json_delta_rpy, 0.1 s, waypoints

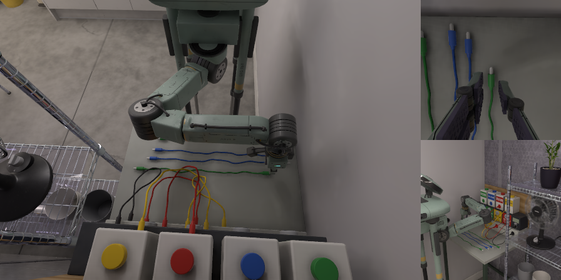R 594 237 81, 0 13 -99, 100 0 0, 22. Base. Camera 865 54 802, -45 -4 -89, -6 100 -2

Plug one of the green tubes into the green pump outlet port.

{"arm": {"position": {"x": 0.6, "y": 0.5, "z": -7.2}, "rotation": {"roll": 0.3, "pitch": -0.2, "yaw": 0.7}}, "base": {"forward": 0.6, "left": 0.0, "turn_left": 0.0}}
